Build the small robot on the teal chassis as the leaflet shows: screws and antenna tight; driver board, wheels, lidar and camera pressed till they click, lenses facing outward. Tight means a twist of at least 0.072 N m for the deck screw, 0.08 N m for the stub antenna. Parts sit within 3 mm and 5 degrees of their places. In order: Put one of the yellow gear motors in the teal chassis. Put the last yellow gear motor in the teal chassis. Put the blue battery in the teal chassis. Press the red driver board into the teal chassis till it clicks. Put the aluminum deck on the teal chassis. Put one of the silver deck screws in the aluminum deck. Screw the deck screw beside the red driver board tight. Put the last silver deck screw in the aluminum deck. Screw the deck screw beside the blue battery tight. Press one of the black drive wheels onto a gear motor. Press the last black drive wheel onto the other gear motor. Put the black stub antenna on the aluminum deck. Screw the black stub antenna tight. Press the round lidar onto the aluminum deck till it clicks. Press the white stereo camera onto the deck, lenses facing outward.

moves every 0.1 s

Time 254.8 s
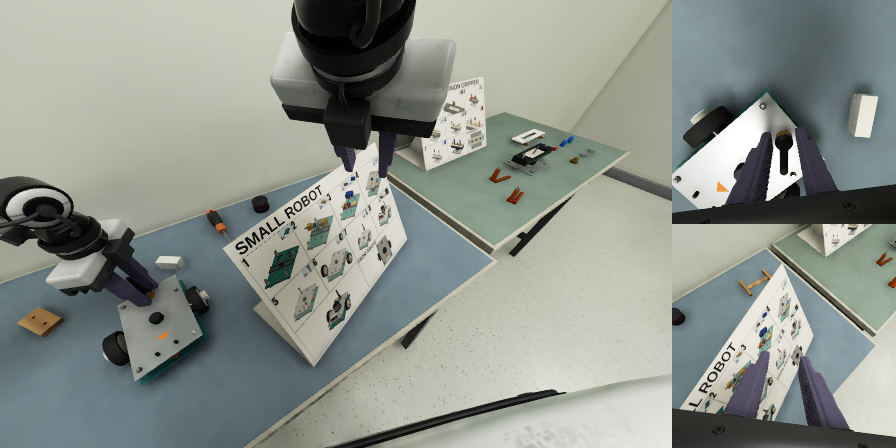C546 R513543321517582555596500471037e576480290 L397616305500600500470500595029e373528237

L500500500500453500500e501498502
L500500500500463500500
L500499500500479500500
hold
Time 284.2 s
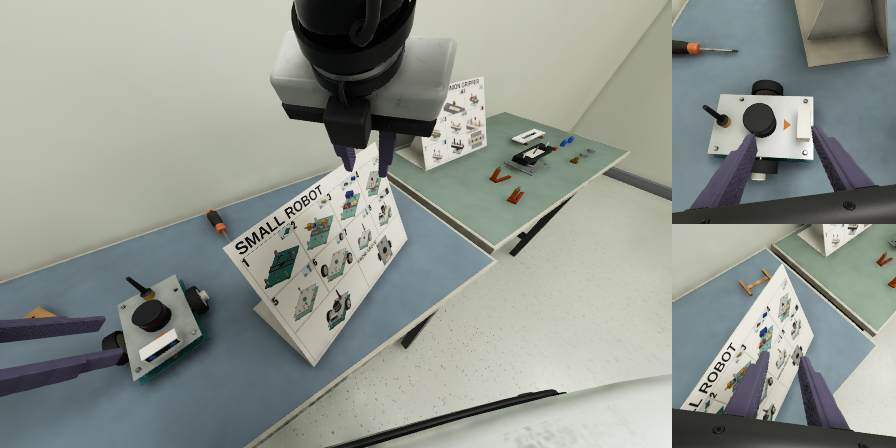C546 R513543321517582555596500471037e576480290 L407596276532584544583498444070e379542171

L449487471495474502500e524508464
L448490468496472502500e527507466
L448490466497470502500e528506469
L450491464498470502500e529505471
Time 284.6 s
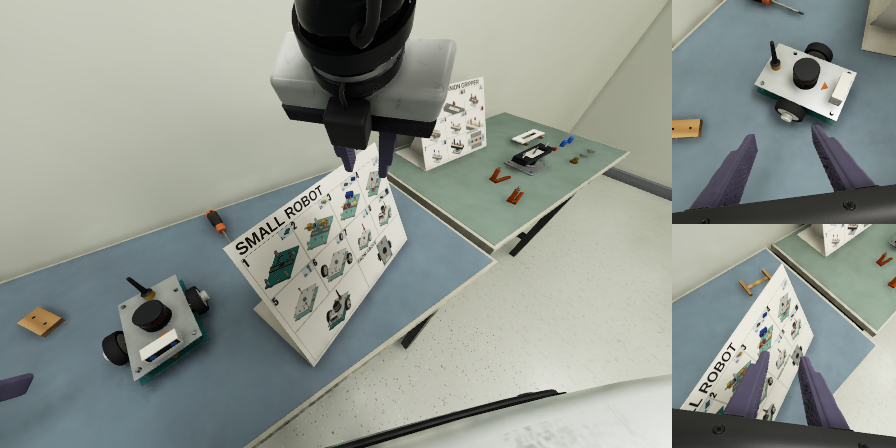C546 R513543321517582555596500471037e576480290 L388591263513587548597498477070e391546156

L451491465500472502500e528503475
L453492469501477502500e522500482
L457493475501483501500e514501489
L467494481500490501500e507501495
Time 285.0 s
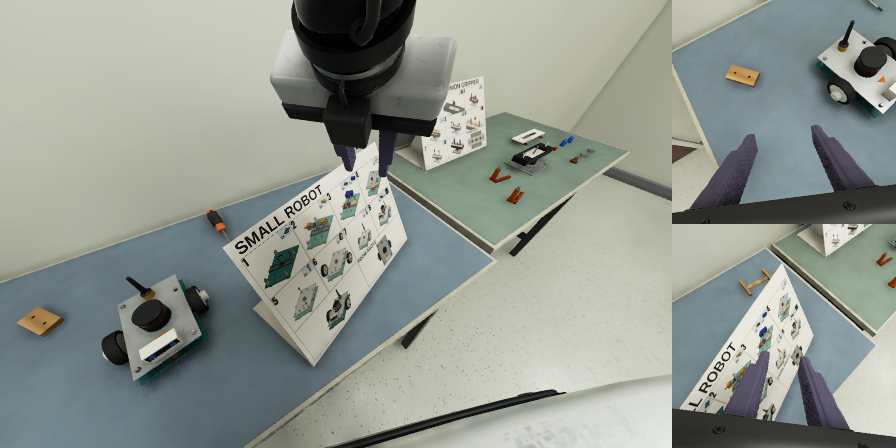C546 R513542321517582555596500471037e576480290 L365586248491587549598500518070e401547148

L477496487500496501500
L488498493
L496500498500499500500
hold
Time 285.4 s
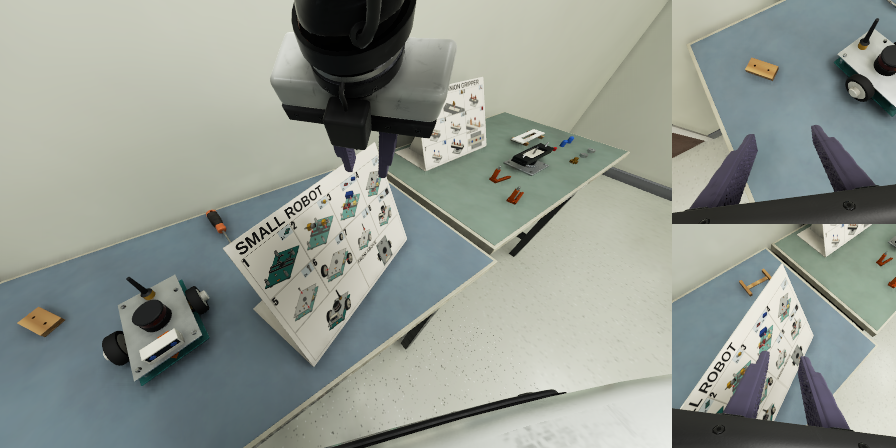C546 R513543321517582555596500471037e576480290 L359585244489586549598500522070e402547147

hold
hold
hold
hold
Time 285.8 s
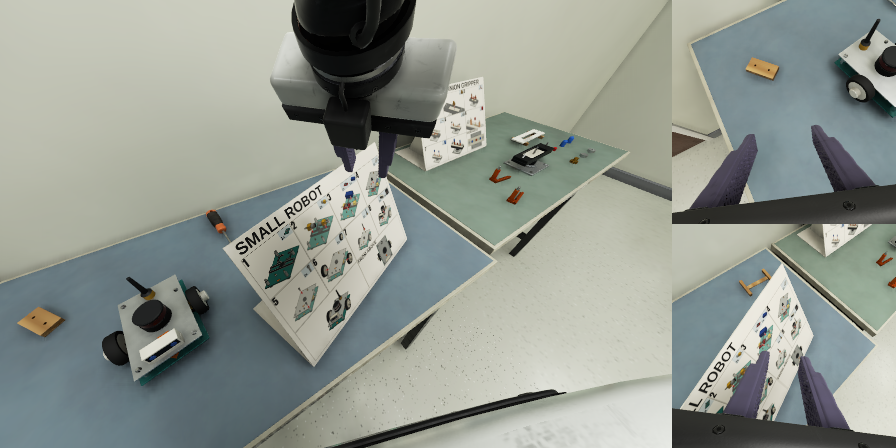C546 R513543321517582555596500471037e576480290 L359586244489586549598500522070e402547147

hold
hold
hold
hold
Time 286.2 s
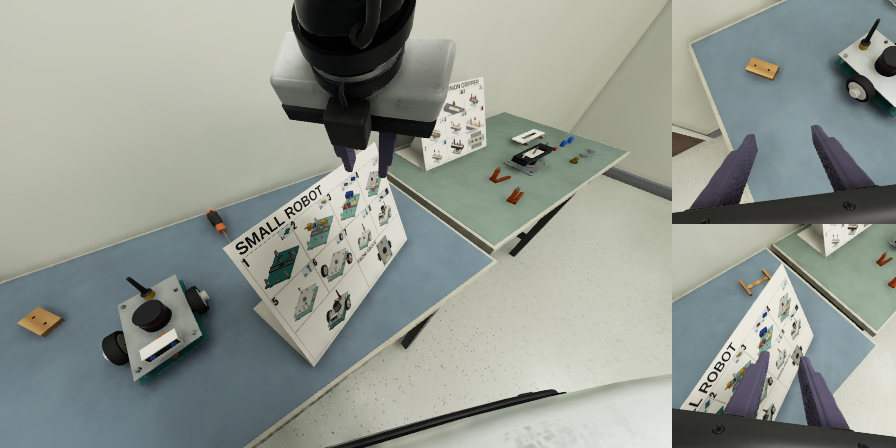C546 R513543321517582555596500471037e576480290 L359586244489586549598500522070e402547147

done
